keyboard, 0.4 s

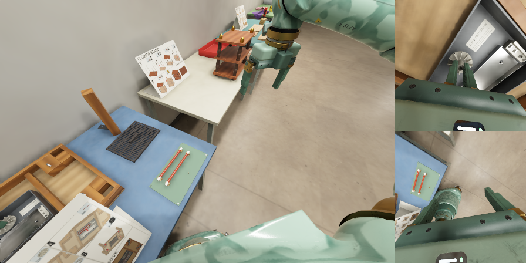R 203 232 382, 0 100 0, 97 0 26, 110. L -724 582 49, 0 100 1, 99 0 -11, 14. Base. Head -15 50. Camera 624, 0 77 64, 100 0 0

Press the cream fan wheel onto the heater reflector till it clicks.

L> f6 w1 x14
